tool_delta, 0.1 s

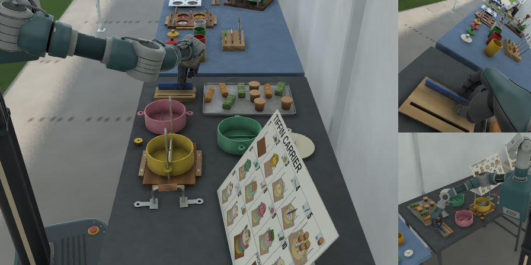R -78 824 1493, -17 99 -1, 2 2 100, 22, tips 15 28 125, 24 66 126, 6 65 125, -10 40 66, -21 39 59. Base. Camera 867, -1 58 82, 100 1 0

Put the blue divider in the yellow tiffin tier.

R499500505500500500499t500500500i500500500m500500500r500500500l500500500 B500500500
